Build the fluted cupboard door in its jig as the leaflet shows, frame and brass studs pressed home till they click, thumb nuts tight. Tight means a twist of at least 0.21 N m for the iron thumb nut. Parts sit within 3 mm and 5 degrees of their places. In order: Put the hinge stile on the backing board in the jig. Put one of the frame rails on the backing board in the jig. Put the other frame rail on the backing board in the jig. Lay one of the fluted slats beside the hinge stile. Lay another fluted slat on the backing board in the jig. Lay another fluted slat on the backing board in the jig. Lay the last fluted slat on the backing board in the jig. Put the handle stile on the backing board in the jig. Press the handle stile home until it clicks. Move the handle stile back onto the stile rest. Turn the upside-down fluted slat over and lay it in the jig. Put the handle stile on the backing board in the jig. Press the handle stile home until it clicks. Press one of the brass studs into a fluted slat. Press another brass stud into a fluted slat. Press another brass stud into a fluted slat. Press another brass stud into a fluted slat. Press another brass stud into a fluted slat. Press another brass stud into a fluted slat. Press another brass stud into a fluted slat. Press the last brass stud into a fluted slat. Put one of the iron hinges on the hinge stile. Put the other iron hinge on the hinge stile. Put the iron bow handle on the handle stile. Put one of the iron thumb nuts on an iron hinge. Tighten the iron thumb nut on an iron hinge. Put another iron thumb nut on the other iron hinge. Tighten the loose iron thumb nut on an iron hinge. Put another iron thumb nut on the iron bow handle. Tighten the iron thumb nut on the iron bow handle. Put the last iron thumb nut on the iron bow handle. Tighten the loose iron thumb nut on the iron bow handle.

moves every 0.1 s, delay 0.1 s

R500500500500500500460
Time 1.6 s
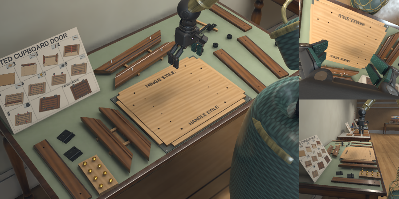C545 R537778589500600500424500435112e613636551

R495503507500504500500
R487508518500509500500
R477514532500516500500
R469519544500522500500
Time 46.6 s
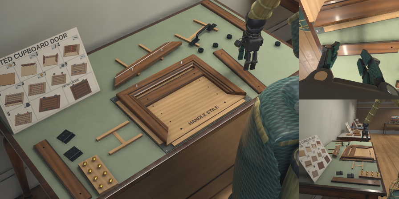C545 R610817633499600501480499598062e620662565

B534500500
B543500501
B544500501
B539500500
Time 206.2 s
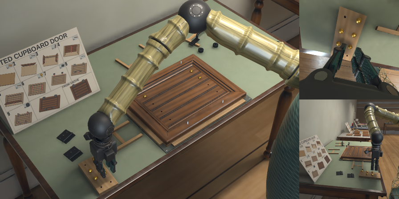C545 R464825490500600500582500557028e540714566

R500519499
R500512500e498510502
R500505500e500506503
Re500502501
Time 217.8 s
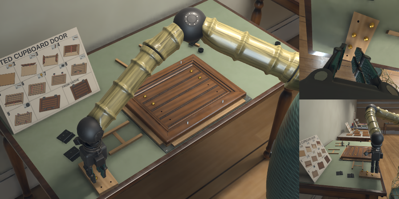C545 R455824484500600499582501558028e536717559

R501519499e496513499
R500519500e496515500
R500512500
R501505500
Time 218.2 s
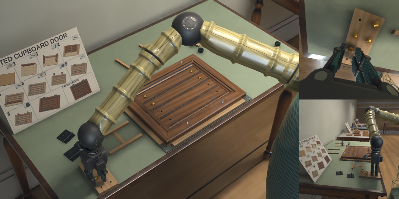C545 R455831484500600499582501558028e535722558

R501501499500500500479
hold
hold
R500500500
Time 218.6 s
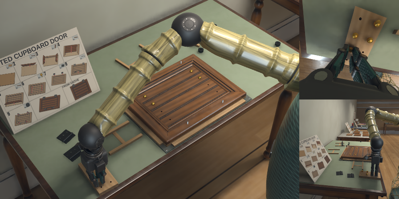C545 R455832484500600499582500558014e535722558

R500499500
R500496500
R500490500
R500481500
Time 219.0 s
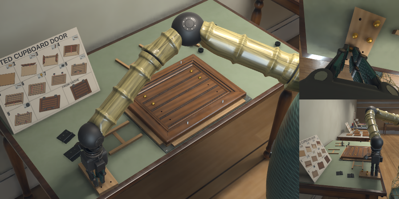C545 R455830484500600499582501558014e535720558

R503473503
R514469516e514478520
R527470531e523475536
R537480543e530475545
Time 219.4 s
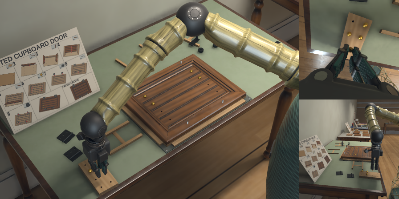C545 R461817490499600499582501558014e541711567

R543491549500499499500e534480549
R545498550e535486549
R545499551e538488548
R545500551500499499500e540490546
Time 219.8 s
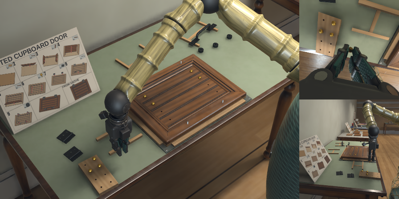C545 R480815512499600499581501559014e557703588

R545501551e542492544
R545500550e545493543
R545500550e548496542
R545500551501499499500e550497540
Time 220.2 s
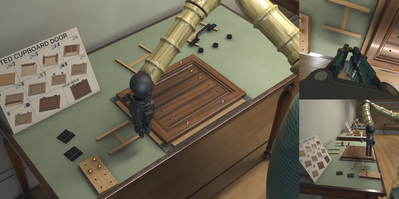C545 R500815533499600499581501559014e577700607

R546501551e554499539
R545501550500499499500e556502536
R545501551e559504534
R545500551501499499500e563506533
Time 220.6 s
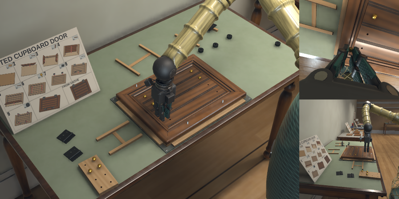C545 R520815556499600499580501560014e603701623

R545500550e564510530
R545500551e568513527
R545500550500499499500e570516523
R545501550e573521520
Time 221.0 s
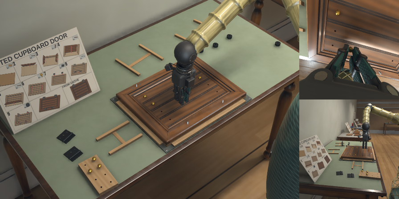C545 R540815577499600499579502561014e633707635

R545501551e575526516
R544501549501499499500e573531511
R541502546e569536507
R537504541e561537503
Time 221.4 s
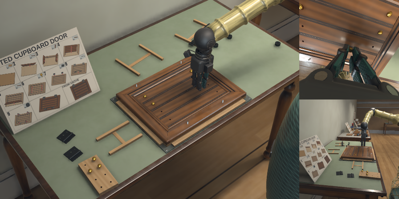C545 R559815598499600498578502562014e666721640

R531506535e550536500
R522509525
R513512515
R506510507
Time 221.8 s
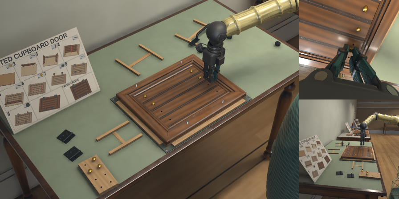C545 R569819610499600499578501562014e682733639

R502506502
R500504500
R500504500
hold
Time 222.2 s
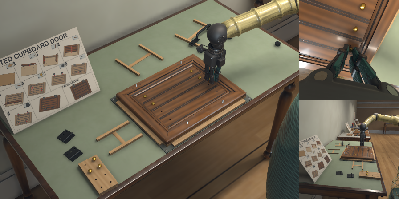C545 R570822610500600499578501562014e682734640

R500501499
hold
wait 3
R500500500
R500502500
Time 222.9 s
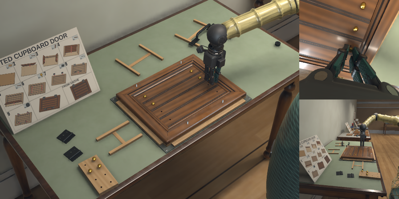C545 R570822610500600499578501562014e682734640

R500504500
R500504500
R500504500
R500505499
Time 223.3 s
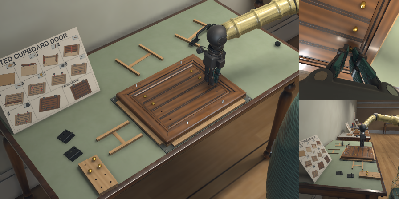C545 R570824611500600499578501562014e682734640

R500505499
R499505499
R500505500
R500505500
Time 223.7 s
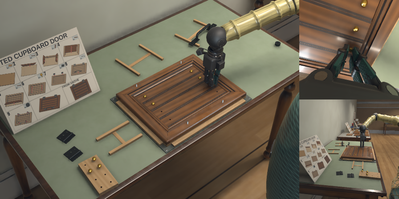C545 R569826610500600499578501562014e681733640

R500505499
R500505499
R500505499
R500505500
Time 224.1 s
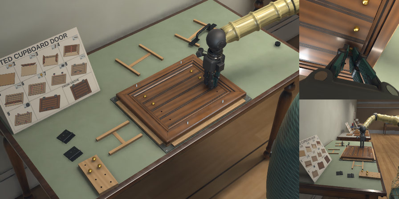C545 R569829610500600499578501562014e680733640

R500505500
R500504500
R500505500
R500507500
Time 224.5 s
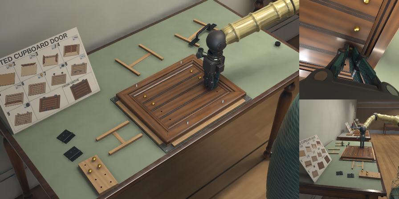C545 R570830610499600500578501562014e680733640

R500509501
R499499501500500500500
hold
hold
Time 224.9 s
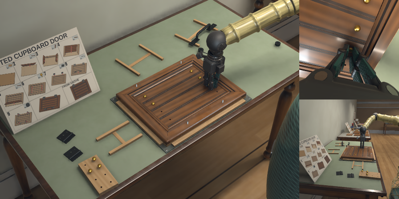C545 R570830610500600500578501562014e680733640

hold
hold
hold
R500500500500500500500
hold
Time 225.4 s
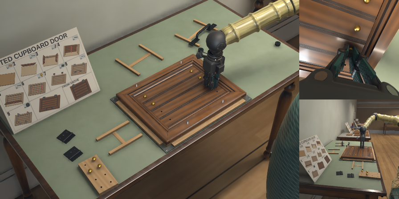C545 R570830610500600499578501562014e679733640

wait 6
R500500500500500500510
hold
hold
hold
R500499499
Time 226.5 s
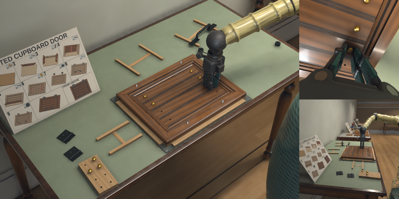C545 R570830610500600499578501562024e680733640

R499489498
R497477497500500500504
R486473487
R473477472
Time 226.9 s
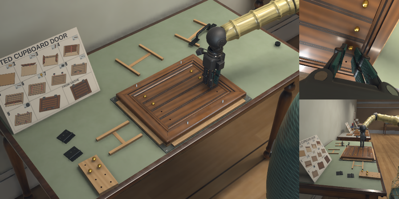C545 R567822608499600499578501562028e678730640

R464485463e443458499
R461493460e437464496
R461496459500501500500e435469493
R462499460e436474490
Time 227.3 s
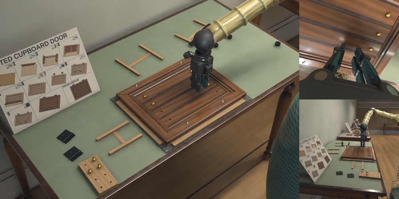C545 R551818591500600500579500562028e651713638

R462500460e438479487
R461500460e440484485
R460499459500501501500e440488482
R461500459
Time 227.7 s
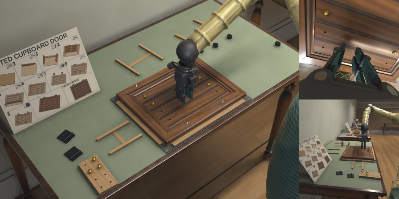C545 R534818574501600500579499561028e623704632

R461500460499501501500
R460499460e447494476
R460499460e450498476
R461500460500501501500e451498473
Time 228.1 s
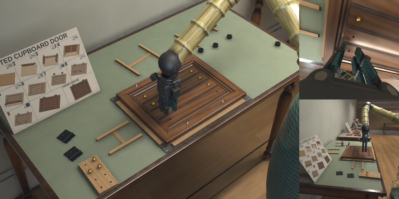C545 R517818557501600500580500561028e599701621

R461500460e453500472
R460500459e455502471
R460500460e457503469
R461500460499501501500e459503468
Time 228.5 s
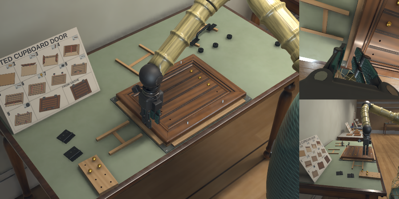C545 R499818540500600500580500560028e578701608

R461500460e461505467
R461499460500501501500e463507467
R461500460e464509465
R460500460e465508463
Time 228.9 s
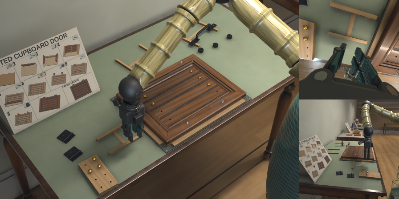C545 R482818522500600500581500559028e561704593

R461500460e467510463
R461500461500501501500e469512463
R463502463e472513464
R468504467e476513467
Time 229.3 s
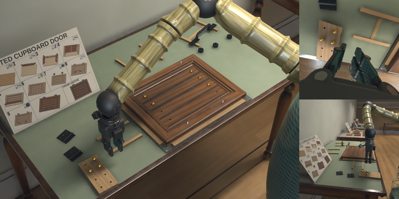C545 R465818505501600500581500558028e547709577

R476507476
R485509485
R493509494
R498508499
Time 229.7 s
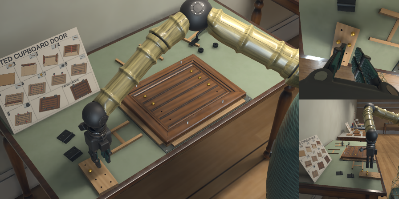C545 R458822498500600500581500558028e541714568

R500506500
R500504500
hold
hold
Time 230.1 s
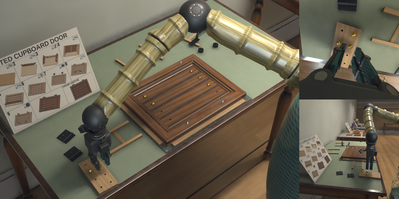C545 R458824498500600500581500558028e541715568

hold
R500510500
R500519500
R500519500
R500512500e498510501
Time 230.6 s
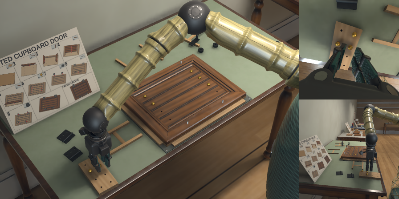C545 R458829498500600500581500558028e539717567

hold
R500501500
R499499500500501500500
R500500500500501500479
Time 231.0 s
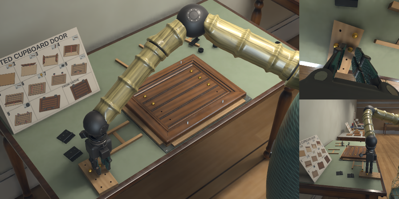C545 R458831498500600500582500558028e539719568

R500500500
hold
hold
R500499499
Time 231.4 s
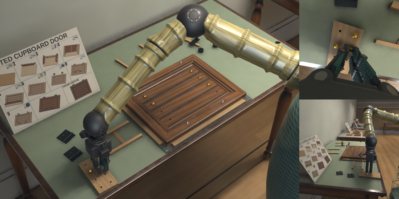C545 R458831498500600500582500557014e539719568

R500495500
R500490500
R500481500
R503475502
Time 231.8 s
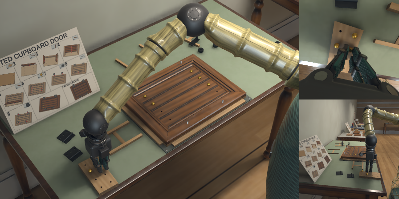C545 R458828498500600500582500557014e540716568

R511471513e514482517
R521472525500499499500
R529480535
R533490540500499500500e530485539
